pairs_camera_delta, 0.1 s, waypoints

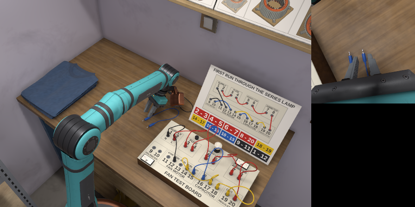R -36 43 1429, -41 78 48, -53 -63 56, 26. Camera 1153, -1 -66 -75

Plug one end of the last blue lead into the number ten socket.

position x=+0 y=+10 z=+12 rotation rx=+0.0 ry=+0.1 rz=-0.1
